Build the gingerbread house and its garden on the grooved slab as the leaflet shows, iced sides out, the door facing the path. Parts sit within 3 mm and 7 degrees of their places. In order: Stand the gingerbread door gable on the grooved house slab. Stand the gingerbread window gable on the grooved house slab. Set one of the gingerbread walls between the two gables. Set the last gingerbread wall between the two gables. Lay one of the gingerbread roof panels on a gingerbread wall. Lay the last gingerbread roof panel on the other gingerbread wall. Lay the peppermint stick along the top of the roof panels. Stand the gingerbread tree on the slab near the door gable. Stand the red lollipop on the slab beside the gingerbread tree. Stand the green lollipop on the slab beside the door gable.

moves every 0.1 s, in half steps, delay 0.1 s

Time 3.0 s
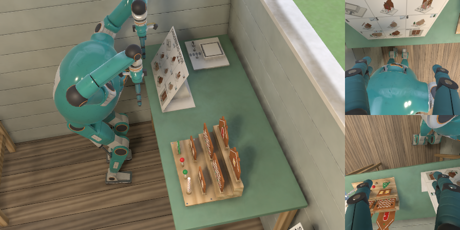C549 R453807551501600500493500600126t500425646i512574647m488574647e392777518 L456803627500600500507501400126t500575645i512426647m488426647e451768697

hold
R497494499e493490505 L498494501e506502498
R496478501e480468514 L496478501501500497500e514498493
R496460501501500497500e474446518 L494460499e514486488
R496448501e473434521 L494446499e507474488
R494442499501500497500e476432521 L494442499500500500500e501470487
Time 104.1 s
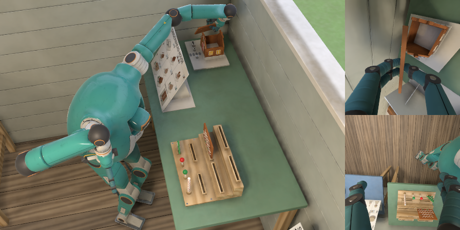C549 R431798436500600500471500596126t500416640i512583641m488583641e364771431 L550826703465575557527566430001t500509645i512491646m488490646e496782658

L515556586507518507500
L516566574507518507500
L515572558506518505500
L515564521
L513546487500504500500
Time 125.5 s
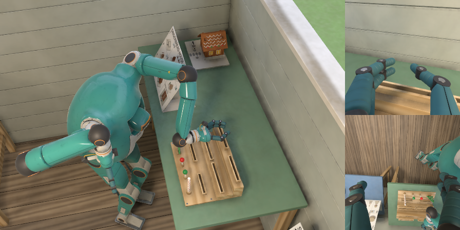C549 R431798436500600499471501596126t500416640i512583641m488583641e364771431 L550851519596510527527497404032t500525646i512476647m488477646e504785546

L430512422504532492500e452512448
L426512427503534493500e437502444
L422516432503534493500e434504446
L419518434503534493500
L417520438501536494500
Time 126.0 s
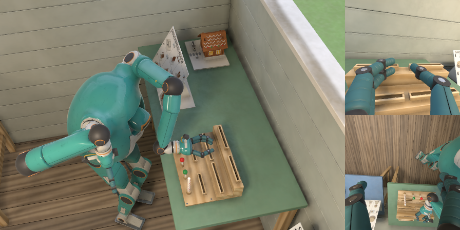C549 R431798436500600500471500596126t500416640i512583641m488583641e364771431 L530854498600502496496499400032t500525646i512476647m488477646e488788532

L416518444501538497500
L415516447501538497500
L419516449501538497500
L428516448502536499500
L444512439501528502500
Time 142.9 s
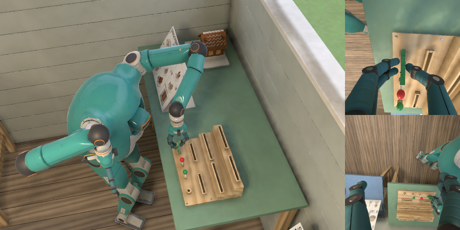C549 R431798436500600500472500596126t500416640i512583641m488583641e364771431 L497875521501599488598501518010t500513645i512487647m488485646e523782589

Lt500495500i500506500m500504500
Lt500501500i500501499m500504500
Li500500499m500505500
Lt500494498i500506498m500502499
L500498500t500483493i500513495m500508496
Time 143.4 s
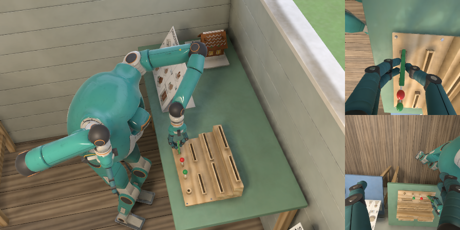C549 R431798436500600500471500596126t500416640i512583641m488583641e364771431 L497875521501599487598501518006t500513646i512489647m488490647e523782589

L500488500t500475487i500519492m500514493
L500476500t500474485i500521490m500518491
L500470500t500476486i500522490
L500472500
L500482500
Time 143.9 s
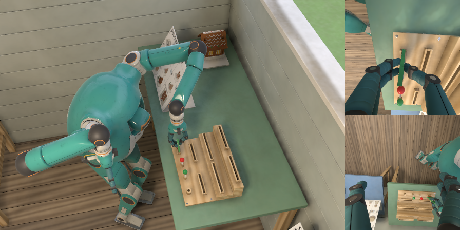C549 R431798436500600500471500596126t500416640i512583641m488583641e364771431 L497869521501599487598501518002t500509645i512491647m488489646e522779591

hold
hold
hold
B500502503
B498508510
B496516520
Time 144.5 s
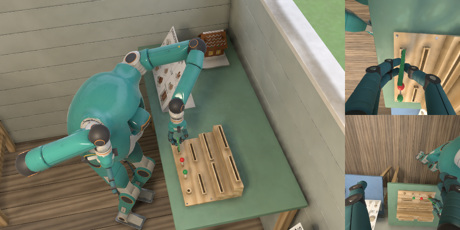C549 R432798436500600500471500596126t500416640i512583641m488583641e366771432 L497868522501599488598501519002t500509645i512491647m488489646e522778594

B494523529
B493528534
B493528534
B494524530
B496518522
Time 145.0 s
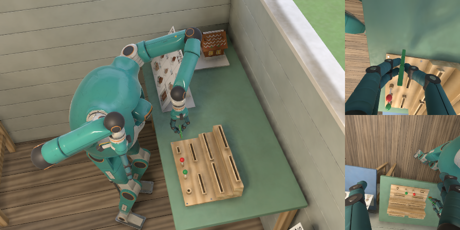C549 R446798454500600499460501592126t500416640i512583641m488583641e381771441 L500868546503599487595501530002t500509645i512491647m488489646e516778620

B498510512
hold
L499500496502500499500
hold
L500500500
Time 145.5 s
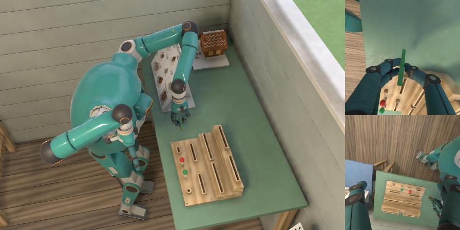C549 R449798457500600500457500590126t500416640i512583641m488583641e383771443 L501868551504599488595501533002t500509645i512491647m488489646e515778624

hold
hold
hold
hold
L514500517
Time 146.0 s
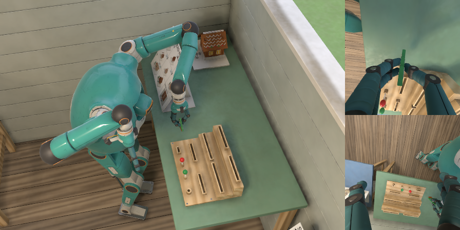C549 R449798458500600500457500590126t500416640i512583641m488583641e383771443 L501868551504599488595500533002t500509645i512491647m488489646e515778624

L534500535
L556500549500502500500
L573500557
L587502559500502500500
L590502560
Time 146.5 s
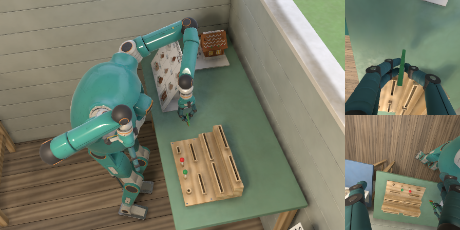C549 R449798458500600500457500590126t500416640i512583641m488583641e383771443 L514868563503599488595501532002t500509645i512491647m488489646e513781641

L582500570500502500500e484510557
L571498580502504499500e479506561
L551496591e469504572
L533494601500502500500e459502579
L520494607e450500583
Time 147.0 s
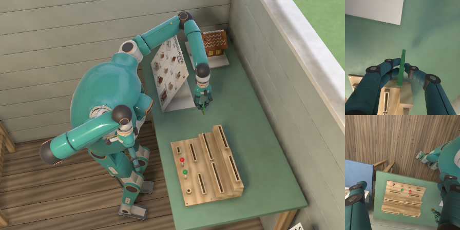C549 R449798458500600500457500590126t500416640i512583641m488583641e383771443 L533868585503599488596501529002t500509645i512491647m488489646e506783660

L513494607502502499500e447502578
L510492607502504499500e443504573
L510490607e440500565
L509492608500502500500
L509492608500502500500
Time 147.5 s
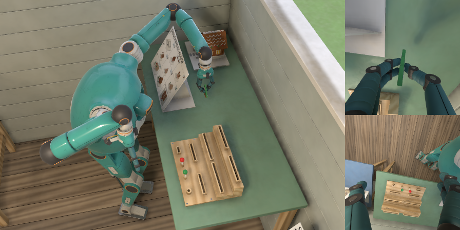C549 R449798458500600500457500590126t500416640i512583641m488583641e383772443 L537866614503599488596500527002t500509645i512491647m488489646e490784679

L507492609500502500500
L504492609503504501500
L499490608
L491490608500504500500
L483486606500504500500
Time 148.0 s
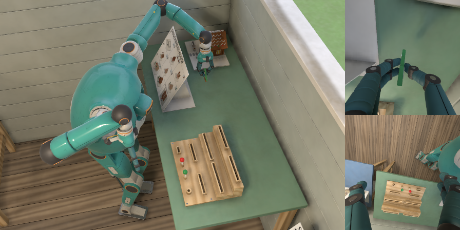C549 R449798458500600500457500590126t500416640i512583641m488583641e383772443 L538863644502599488597501524002t500509645i512491647m488489646e474786691

L474486603
L460484598500502500500
L450482593500504500500
L442476588
L439472585503504501500e421508515
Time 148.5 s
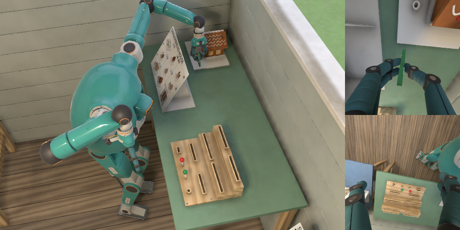C549 R449798458500600500457500590126t500416640i512583641m488583641e383772443 L528859672502599488598501521002t500509645i512491647m488489646e453787698

L443474587e430512511
L451480592500504500500e444512507
L464490600e463508503
L478500602501502502500e486504500
L492506598
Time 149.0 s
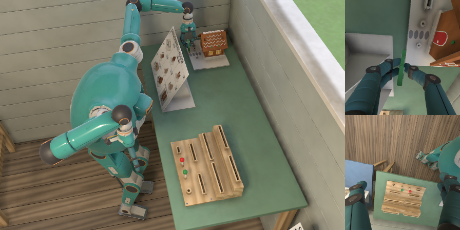C549 R449798458500600500457500590126t500416640i512583641m488583641e383771443 L515853697502599488598500518002t500509645i512491647m488489646e440789699

L502510591
L513512583t500477488i500522489m500518491
L520516576
L529518567
L535520558
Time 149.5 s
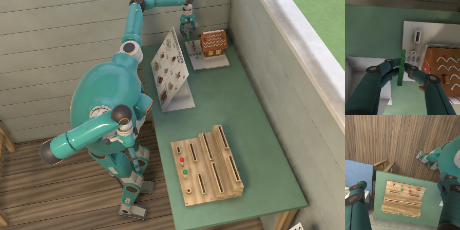C549 R449798458500600500457500590126t500416640i512583641m488583641e383772443 L518857721501599487598501518002t500509645i512491647m488490646e451788698

L537524550
L534530542
L523538526
L507540510
L499526503
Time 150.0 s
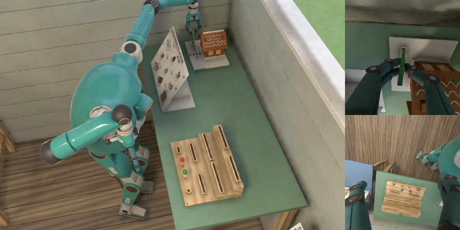C549 R449798458500600500457500590126t500416640i512583641m488583641e383772443 L526865731501599488598502518002t500509645i512491647m488489646e467791695

hold
L500500500502500499500
hold
hold
L502500499499500503500
